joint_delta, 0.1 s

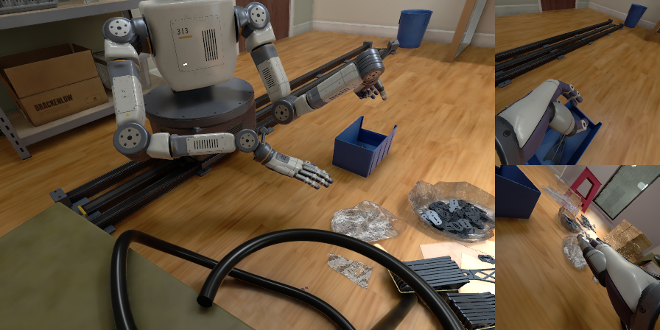R joints 47 12 -79 87 -163 41 -140, 525 150 99, 20 22 -95, 64 70 30, 30, tips 55 104 74, 27 144 97, 5 153 102, -18 145 97, -40 123 85. L joints 28 7 32 103 -66 -115 120, 379 582 256, 18 63 -75, 98 -12 14, 35, tips 15 -21 124, 24 -72 125, 6 -71 125, -10 -40 66, -21 -39 59. Torso joints 6. Base. Camera 1079 -237 676, -75 30 -59, 41 91 -6

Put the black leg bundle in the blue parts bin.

done
